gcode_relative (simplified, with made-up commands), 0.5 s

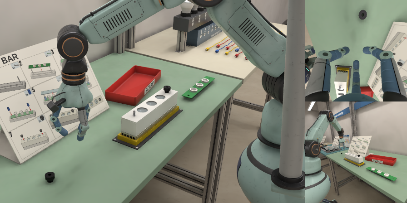R 440 361 113, 1 1 -100, 91 -41 1, 39, tips 0 -28 147, 24 14 146, -24 14 146. Base. Camera -145 1024 647, 42 -79 -45, -87 -49 5

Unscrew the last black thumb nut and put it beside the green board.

G91 G1 X-18.6 Y-141.7 Z16.9 A0.0 B0.1 C-48.0 S39.8
